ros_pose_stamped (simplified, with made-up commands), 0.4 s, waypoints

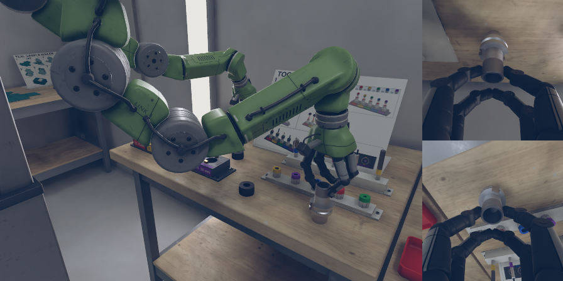R 406 -424 90, 13 -4 -99, 27 96 0, 24, tips 19 -20 146, 18 20 146, -18 4 141, -18 -6 141. L 778 33 95, 53 2 -85, -3 100 0, 24, tips 19 20 146, 18 -20 146, -18 -5 140, -18 5 140. Base. Camera -162 -595 425, 68 63 -38, 66 -75 -4
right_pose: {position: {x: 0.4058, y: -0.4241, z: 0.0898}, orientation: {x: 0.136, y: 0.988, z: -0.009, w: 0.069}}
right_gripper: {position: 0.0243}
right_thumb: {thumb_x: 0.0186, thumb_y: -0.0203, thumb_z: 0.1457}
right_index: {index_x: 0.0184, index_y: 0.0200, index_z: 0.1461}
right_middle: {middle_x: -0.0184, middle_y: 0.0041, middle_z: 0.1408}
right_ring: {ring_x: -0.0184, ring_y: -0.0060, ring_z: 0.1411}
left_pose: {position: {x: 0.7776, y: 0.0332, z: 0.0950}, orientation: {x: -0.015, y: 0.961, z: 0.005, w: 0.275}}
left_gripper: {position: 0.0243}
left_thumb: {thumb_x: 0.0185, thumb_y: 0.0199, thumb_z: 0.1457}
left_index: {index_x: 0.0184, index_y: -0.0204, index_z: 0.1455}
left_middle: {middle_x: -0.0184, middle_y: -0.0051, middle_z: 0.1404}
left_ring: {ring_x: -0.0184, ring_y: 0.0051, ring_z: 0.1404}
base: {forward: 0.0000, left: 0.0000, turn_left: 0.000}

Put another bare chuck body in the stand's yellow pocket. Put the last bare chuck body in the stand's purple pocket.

right_pose: {position: {x: 0.4052, y: -0.4241, z: 0.0968}, orientation: {x: 0.136, y: 0.988, z: -0.009, w: 0.068}}
right_gripper: {position: 0.0096}
right_thumb: {thumb_x: 0.0185, thumb_y: 0.0062, thumb_z: 0.1336}
right_index: {index_x: 0.0184, index_y: -0.0184, index_z: 0.1258}
right_middle: {middle_x: -0.0184, middle_y: -0.0154, middle_z: 0.1297}
right_ring: {ring_x: -0.0184, ring_y: 0.0138, ring_z: 0.1292}
left_pose: {position: {x: 0.7777, y: 0.0329, z: 0.1008}, orientation: {x: -0.015, y: 0.961, z: 0.004, w: 0.275}}
left_gripper: {position: 0.0098}
left_thumb: {thumb_x: 0.0185, thumb_y: -0.0074, thumb_z: 0.1330}
left_index: {index_x: 0.0184, index_y: 0.0167, index_z: 0.1265}
left_middle: {middle_x: -0.0184, middle_y: 0.0135, middle_z: 0.1299}
left_ring: {ring_x: -0.0184, ring_y: -0.0134, ring_z: 0.1299}
